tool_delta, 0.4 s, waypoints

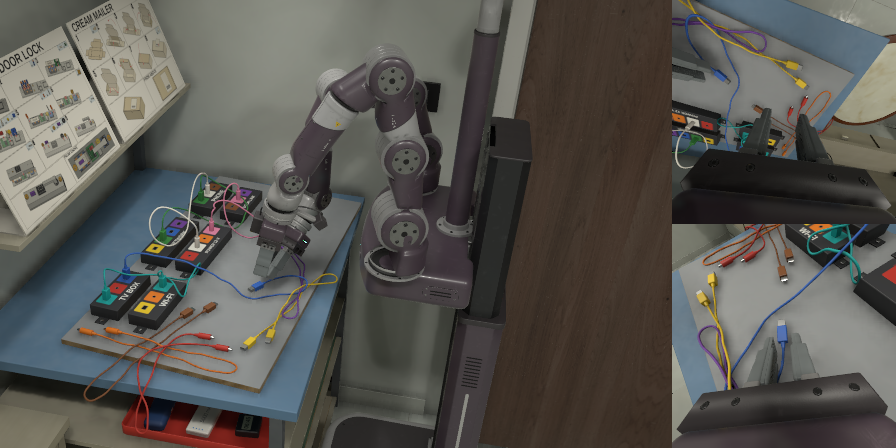R -110 1023 1492, -50 66 -56, -75 -1 66, 23. L -104 871 1293, -24 97 2, -9 0 -100, 36. Base. Camera 1074, 3 51 86, 100 -6 0

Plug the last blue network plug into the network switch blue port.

R513500495500508501513 L500499501500499500500 B500500500
